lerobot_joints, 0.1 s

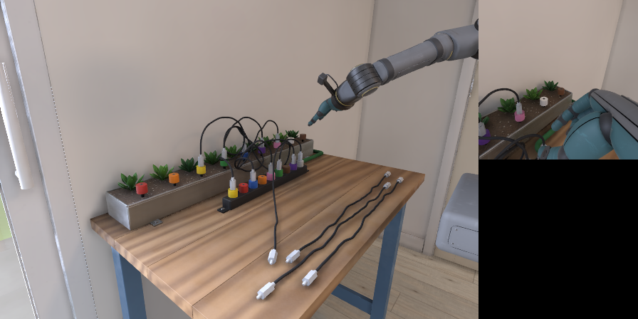R joints 63 52 86 121 -117 71 157, 558 -22 200, 64 19 -75, 33 -94 4, 13, tips 12 21 104, 13 58 105, 5 36 62. Torso joints 544. Base. Camera 128 773 354, 65 -70 -30, -73 -68 -1
{"j1.pos": 63.3, "j2.pos": 52.5, "j3.pos": 86.0, "j4.pos": 121.1, "j5.pos": -117.2, "j6.pos": 71.0, "j7.pos": 156.9, "grip.pos": 16, "thumb_x.pos": 12.5, "thumb_y.pos": 21.2, "thumb_z.pos": 104.2, "index_x.pos": 13.2, "index_y.pos": 57.9, "index_z.pos": 105.2, "middle_x.pos": 5.1, "middle_y.pos": 36.2, "middle_z.pos": 61.7, "t1.pos": 544.5, "forward.pos": 0.0, "left.pos": 0.0, "turn_left.pos": 0.0}

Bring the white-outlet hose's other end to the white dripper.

{"j1.pos": 63.0, "j2.pos": 53.7, "j3.pos": 88.1, "j4.pos": 123.6, "j5.pos": -119.3, "j6.pos": 63.1, "j7.pos": 152.0, "grip.pos": 16, "thumb_x.pos": 12.6, "thumb_y.pos": 20.8, "thumb_z.pos": 104.2, "index_x.pos": 12.8, "index_y.pos": 58.2, "index_z.pos": 105.2, "middle_x.pos": 4.7, "middle_y.pos": 36.4, "middle_z.pos": 61.8, "t1.pos": 544.5, "forward.pos": 0.0, "left.pos": 0.0, "turn_left.pos": 0.0}
